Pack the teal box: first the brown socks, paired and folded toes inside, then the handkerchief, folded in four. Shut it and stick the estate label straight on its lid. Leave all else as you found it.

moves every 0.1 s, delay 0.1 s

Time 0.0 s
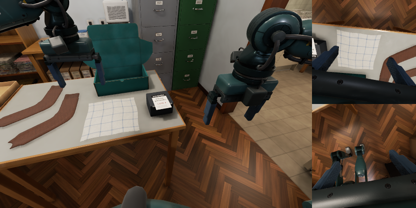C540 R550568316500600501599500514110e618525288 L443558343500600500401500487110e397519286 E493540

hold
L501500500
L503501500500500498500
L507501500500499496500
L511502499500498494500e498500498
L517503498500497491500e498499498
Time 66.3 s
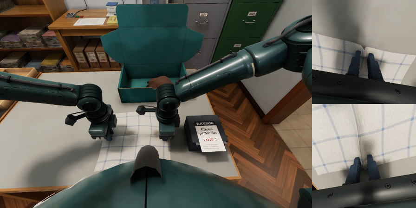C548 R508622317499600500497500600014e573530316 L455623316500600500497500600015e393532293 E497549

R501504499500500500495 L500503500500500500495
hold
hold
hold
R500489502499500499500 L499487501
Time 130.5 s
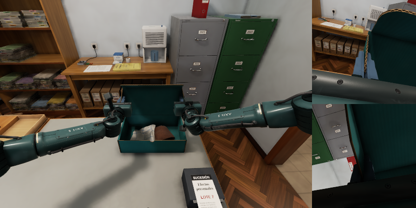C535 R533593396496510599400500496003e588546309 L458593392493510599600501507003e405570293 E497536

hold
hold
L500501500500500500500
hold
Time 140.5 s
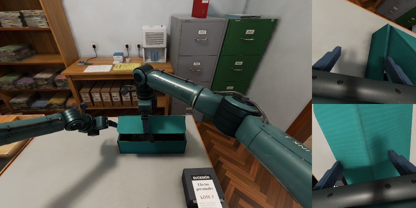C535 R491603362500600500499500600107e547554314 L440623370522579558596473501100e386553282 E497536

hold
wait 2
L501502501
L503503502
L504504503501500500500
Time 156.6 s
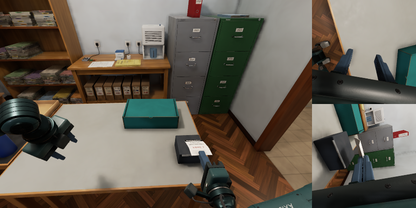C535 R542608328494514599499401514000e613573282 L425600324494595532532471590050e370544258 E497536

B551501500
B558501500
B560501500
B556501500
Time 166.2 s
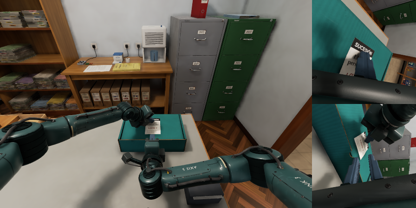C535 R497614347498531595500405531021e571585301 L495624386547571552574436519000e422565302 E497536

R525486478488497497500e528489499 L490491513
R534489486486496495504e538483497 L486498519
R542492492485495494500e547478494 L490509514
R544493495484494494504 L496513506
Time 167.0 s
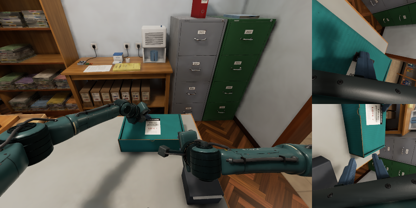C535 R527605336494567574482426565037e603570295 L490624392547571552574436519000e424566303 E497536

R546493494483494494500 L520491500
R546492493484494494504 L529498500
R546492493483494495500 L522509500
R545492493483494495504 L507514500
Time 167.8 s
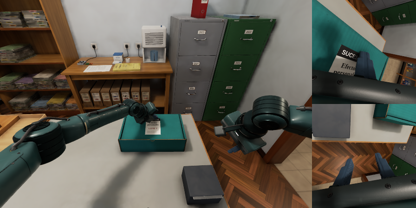C535 R564598331498593536460466585050e627550271 L500624392547571552574436519000e431566304 E497536

L497492473e471488497
L496499461e465490494
L498510470
R500501500 L499515488
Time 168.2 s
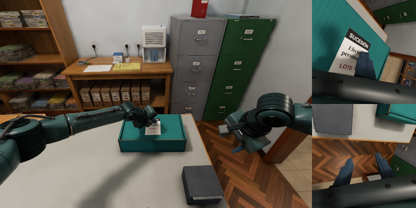C535 R565598330497594535459467585050e628549270 L499622380547571552575436520000e422563303 E497536

L501511499
L500505499
L498497498
L495490496
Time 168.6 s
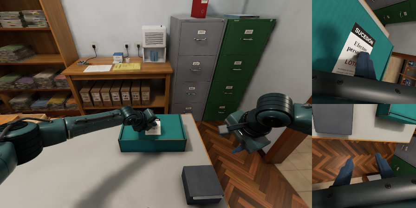C535 R565598330498594535459467585050e628549270 L499624379547571553574436519000e420564302 E497536

L485491491
L478499486
L483510489
L494514496
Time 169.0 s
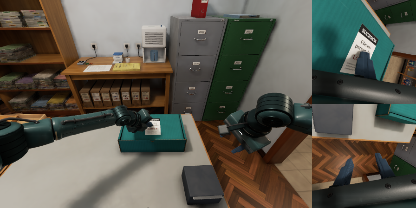C535 R565598330498594535459467585050e628549270 L492622375547571552575436520000e413562300 E497536

L500511500
L500505500
L500498498
L499490495
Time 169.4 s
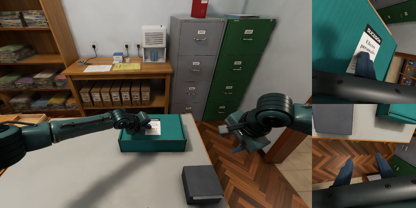C535 R565598330498594535459467585050e628549270 L492624375547571552574436519000e412564299 E497536

L498491488
L497498483
L498510486
L499514495
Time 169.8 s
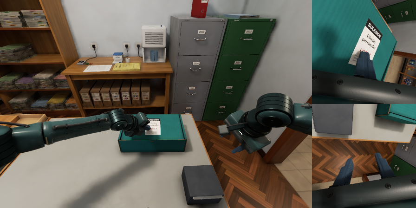C535 R565598330498594535459467585050e628549270 L491623369547571552575436520000e408563297 E497536

L500511500
L500505500
L503497500
L507490500
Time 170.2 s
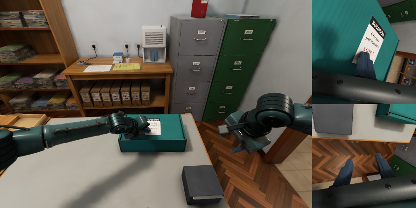C535 R565598330498594535459467585050e628549270 L491625369547571552574436519000e408565296 E497536

L520490500
L528498500
L522509500
L508514500
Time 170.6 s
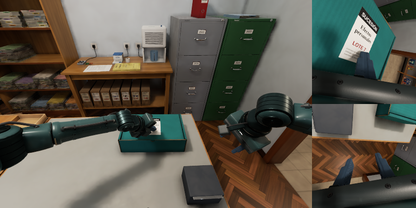C535 R565598330498594535459467585050e628549270 L499623369547571552575436520000e412564299 E497536

L500511500
L499505500
R500501501499500500500 L499494500
L496482499
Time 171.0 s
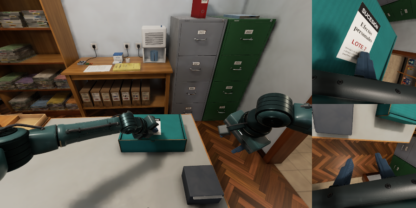C535 R565598330498594535459467585050e628549270 L500625369547571552574436519000e414566299 E497536

L484472497
L470470493499500500500
L461473490e464478486
L460476488499500500511e463479482
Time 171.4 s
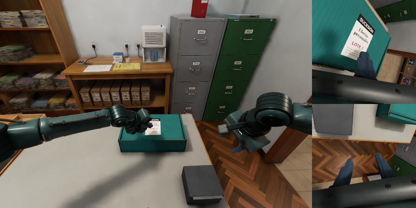C535 R565598330498594534459468585050e628549270 L490612366547572552575437520000e403558296 E497536

L459482485e464485478
L459486483500501500521e464488474
Re500496500 L458488481e465488471
L458489480500500500515
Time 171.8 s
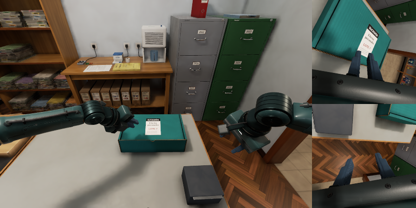C535 R565598330498594534459468585050e628548270 L472606359547572551575437520021e389553285 E497536

L457489480
L457489480500500500511
L458489480
L461490481
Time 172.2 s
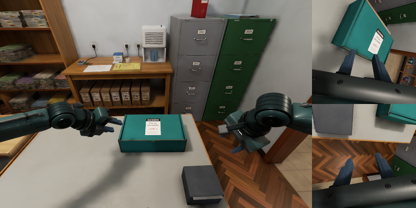C535 R565598330497594534459468585050e628548270 L457602352547572552575437520041e379550274 E497536

L475494488
hold
hold
hold
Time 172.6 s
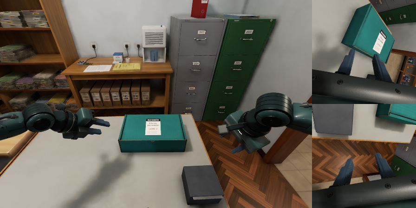C535 R565598330498594534459468585050e628548270 L448600348547572552575437520041e373548264 E497536

hold
L499500500
hold
R501500501
hold
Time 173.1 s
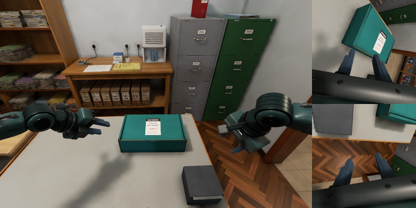C535 R565598330498594534459468585050e628548270 L448600348547572551575437520041e373548264 E497536

R500500501
hold
hold
hold
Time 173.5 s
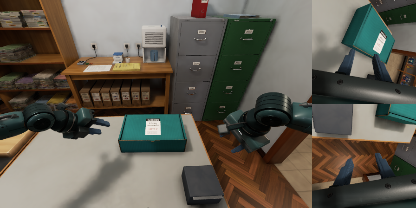C535 R565598331498594534459468585050e628548270 L448600348547572552575437520041e373548264 E497536

hold
hold
hold
hold
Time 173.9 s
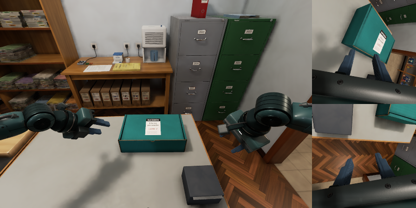C535 R565598331498594534459468585050e628548270 L448600348547572552575437520041e373548264 E497536

hold
hold
hold
hold
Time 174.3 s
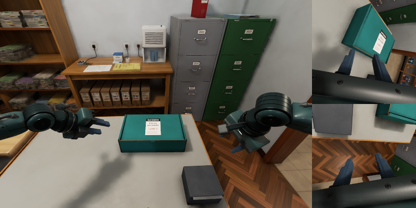C535 R565598331498594534459468585050e628548270 L448600348547572552575437520041e373548264 E497536

done
